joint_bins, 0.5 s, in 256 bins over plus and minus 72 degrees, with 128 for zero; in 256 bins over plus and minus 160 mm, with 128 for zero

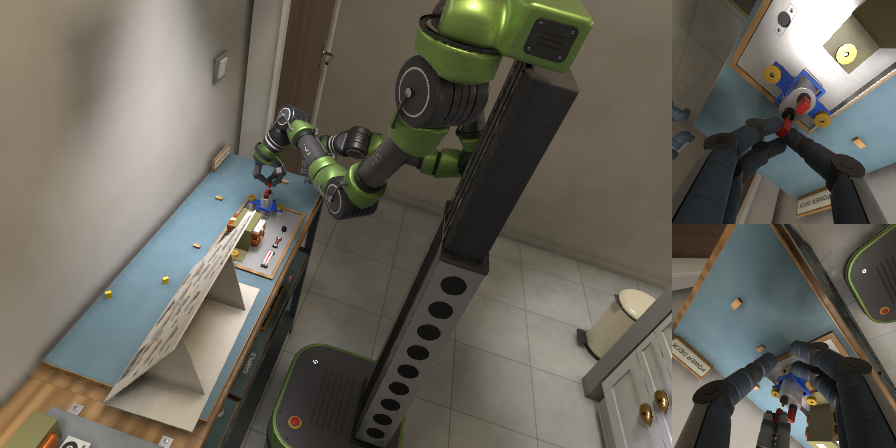R joints 1 -37 123 -35 -36 -125, 358 -262 143, 34 0 -94, -79 54 -29, 13, tips 0 -16 146, 12 15 147, -12 14 146. L joints -49 19 78 -28 -85 -92, 457 -171 144, -5 -24 -97, 80 57 -18, 0, tips 0 8 145, 12 -10 147, -12 -4 146. Torso joints 832. Base. Camera 133 1035 1021, 6 -78 -62, -95 -24 21

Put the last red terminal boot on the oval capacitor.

128 128 128 128 128 128 26 128 128 128 128 128 128 128 128 128 129 126 130 131 130 129 0 128 128 128 128 128 128 128 128 128 128 128 128 128
